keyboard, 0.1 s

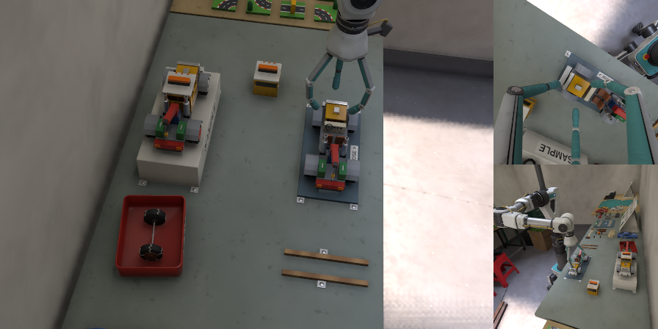R 218 918 893, 0 100 2, -13 2 -99, 71, tips 0 -42 200, 36 21 200, -36 21 200. Camera 1016, 3 79 61, 100 -3 0

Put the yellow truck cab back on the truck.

> a17 r1 w15 i2 z12
